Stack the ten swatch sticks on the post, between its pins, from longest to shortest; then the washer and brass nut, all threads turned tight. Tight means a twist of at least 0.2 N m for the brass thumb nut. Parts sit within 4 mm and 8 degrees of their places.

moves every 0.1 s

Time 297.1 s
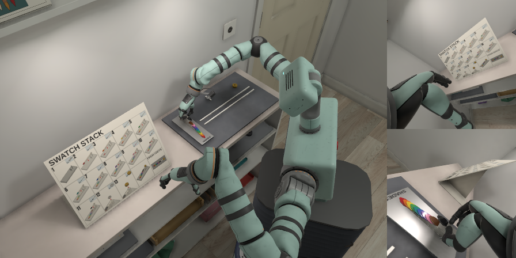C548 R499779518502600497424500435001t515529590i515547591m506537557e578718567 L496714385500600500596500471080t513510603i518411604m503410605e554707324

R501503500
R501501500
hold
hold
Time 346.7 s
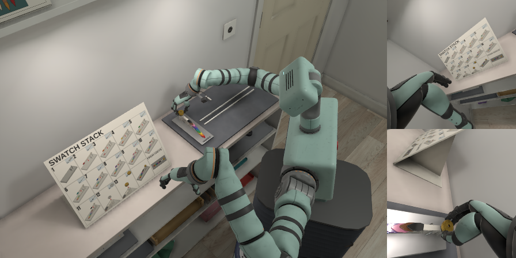C548 R493778526501600500400501499018t512524604i521555606m505554605e578756562 L496714385500600500596500471080t513510603i518411604m503410605e554706324

R501498500500548500500t503511497
R501498500500547500500
R501498500501547500500e474494481
R501498500501543500500t502506498i499496499m500498499
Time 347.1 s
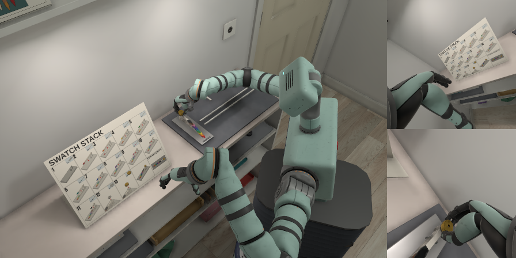C548 R493778525500600499424501564017t512524604i521554605m505554605e570752557 L496714385500600500596500471080t513510603i518411604m503410605e554706324

R501498500501534500500t499500500i500501500m500501500
R501497501501522500500t500499500
Rt500499500i500502500m500502500
R501498500t501499500i500503500m500503500
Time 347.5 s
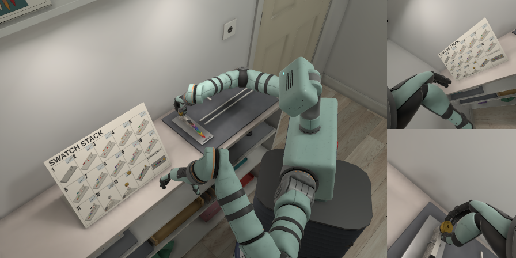C548 R493777526500600500443500582022t510521604i521556605m505555605e564749553 L496714385500600500596500471080t513510603i518411604m503410605e554707324

Rt501498500i500504500m500504500
R502499500500494500500t502495500i500506500m500505500
R502499500500484500500t502495500i499504500
R501498501500472500500t501497500m500503500
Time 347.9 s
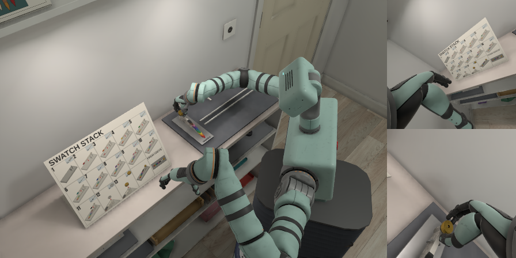C548 R493778525500600500430500572031t512517604i521561605m505560605e565751554 L496714384500600500596500471080t513510603i518411604m503410605e554707324

R502499501500461500500
R502499501500455500500
R501498501499453500500
R501498501499452500500t500501500
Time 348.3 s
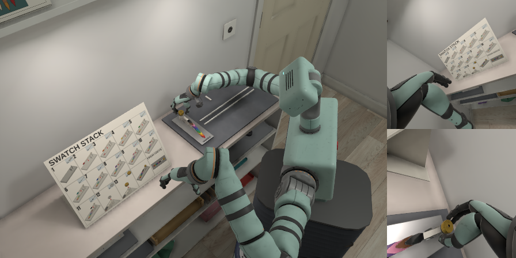C548 R493778525501600500401501512032t512516604i520561605m505561605e575755560 L496714385500600500596500471080t513510603i518411604m503410605e554707324

R501499501499452501500
R501498501499452501500e504507499
R501498500499452500500
R501499500499458500500t500504500i500495500m500495500
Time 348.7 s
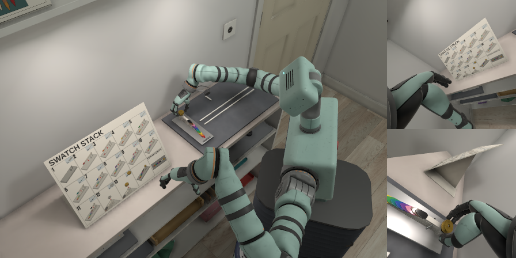C548 R493778526501600500418501443031t512517604i520561605m505561605e577756561 L496714385500600500596500471080t513510603i518411604m503410605e554706324

R501499500499467501500m500491500
R501498500500478501500t500504500i500495500m500496500
R501498500500490500500t500504500i500495500m500496500
Ri500499500m500502500
